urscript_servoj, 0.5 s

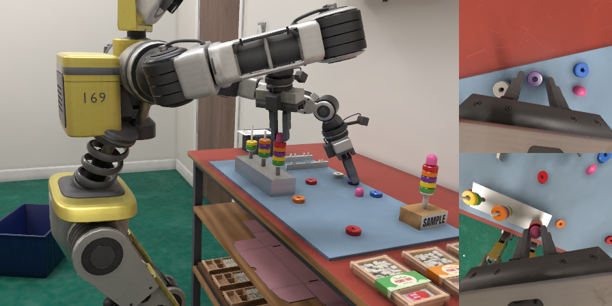R joints 110 34 -102 119 96 -75 53, 385 -72 160, 15 10 -98, 52 -86 -1, 21. L joints 82 -11 -100 36 83 -54 22, 623 -89 32, 38 -22 -90, -49 -87 0, 44. Torso joints 365. Base. Camera -208 -993 386, 43 87 -25, 90 -43 4
servoj([1.9173, 0.5963, -1.7814, 2.0746, 1.6720, -1.3070, 0.9182]) # right
rq_move(207) # right
servoj([1.4321, -0.1836, -1.7451, 0.6256, 1.4480, -0.9434, 0.3776]) # left
rq_move(153) # left
set_torso([0.365])
set_base([0.000, 0.000, 0.0000])

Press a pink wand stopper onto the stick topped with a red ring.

servoj([1.9168, 0.5954, -1.7816, 2.0739, 1.6719, -1.3082, 0.9182]) # right
rq_move(255) # right
servoj([1.4163, -0.1904, -1.7459, 0.6090, 1.4420, -0.9310, 0.3706]) # left
set_base([0.000, 0.000, -0.0002])
